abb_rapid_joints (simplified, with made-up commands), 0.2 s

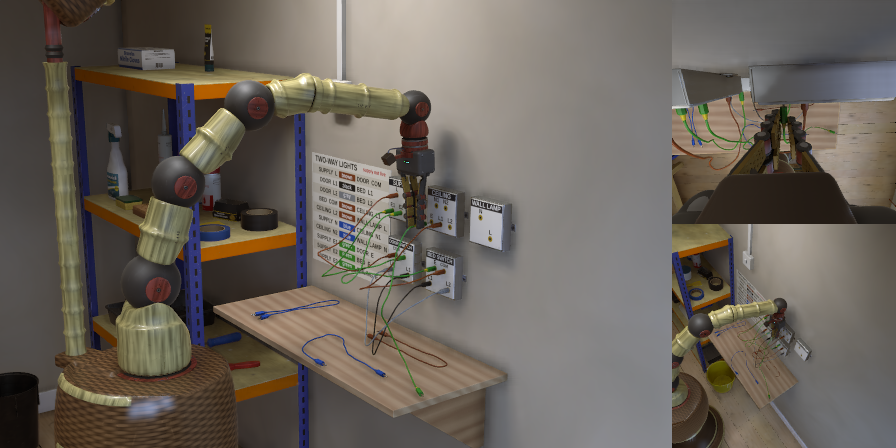R joints 30 18 18 63 0 78 -9, 613 -331 334, 4 -3 -100, -35 -94 1, 10. Torso joints 198. Base. Camera -1266 -1382 854, 80 55 -24, 57 -82 0
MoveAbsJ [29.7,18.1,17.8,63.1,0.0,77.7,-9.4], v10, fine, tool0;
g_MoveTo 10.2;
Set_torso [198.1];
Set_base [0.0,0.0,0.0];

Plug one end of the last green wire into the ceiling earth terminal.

MoveAbsJ [29.6,19.1,17.4,62.0,0.0,78.2,-10.3], v30, fine, tool0;
g_MoveTo 0.0;
